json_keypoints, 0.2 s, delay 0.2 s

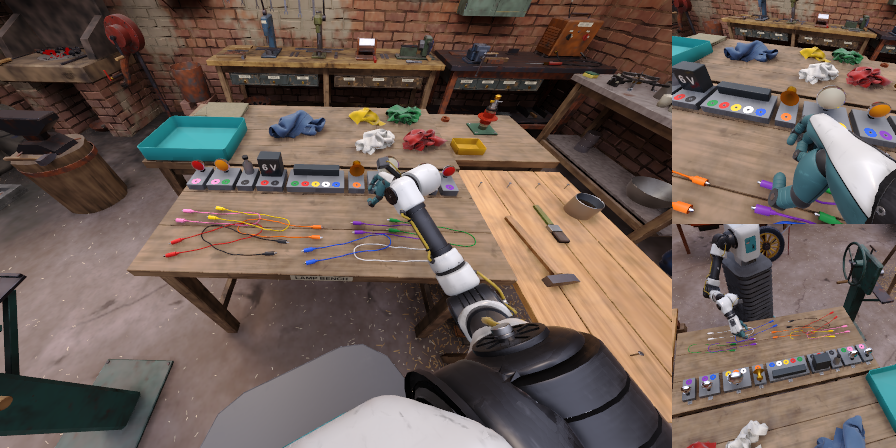R 554 -361 935, 27 46 -85, 86 -51 0, 27, tips 16 18 107, 16 76 108, 6 43 74, -10 40 67, -21 39 59. Base. Camera 83 -36 1440, 60 -27 -76, -39 -92 1
{"arm": {"points": [522.6, -415.9, 1037.2, 534.2, -348.9, 935.6, 574.8, -372.7, 935.4], "thumb": [15.6, 17.6, 106.7], "index": [16.1, 75.9, 107.6], "middle": [5.9, 43.3, 74.0], "ring": [-10.1, 39.8, 66.5], "little": [-21.1, 38.8, 59.3]}, "base": [0.0, 0.0, 0.000]}

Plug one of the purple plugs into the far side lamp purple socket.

{"arm": {"points": [522.9, -415.5, 1003.9, 534.6, -348.4, 902.3, 575.3, -372.3, 902.2], "thumb": [15.1, 17.1, 106.9], "index": [16.1, 76.0, 108.1], "middle": [5.9, 43.3, 73.9], "ring": [-10.1, 39.9, 66.2], "little": [-20.8, 38.8, 59.3]}}
